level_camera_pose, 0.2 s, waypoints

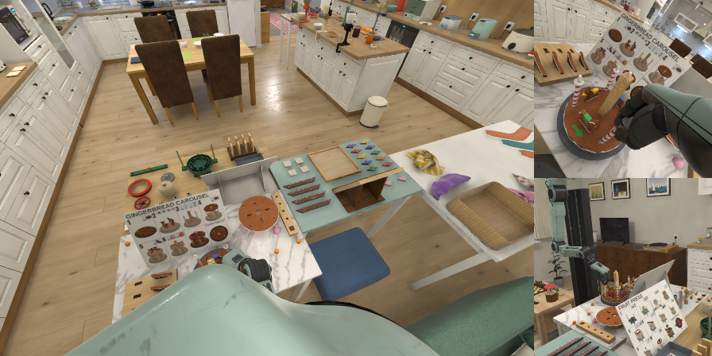R -136 897 242, -5 100 -9, -65 4 76, 0, tips 19 46 148, 31 67 150, 8 60 149, -14 52 68. Base. Head 54 50. Camera 1038, 0 77 64, 100 0 0
R466724310495600491435504576000t500500500i500500500m500500500r500500500 B500500500 E500500

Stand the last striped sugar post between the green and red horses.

R466725308495600499435497576000t502505499i499494498m500501500
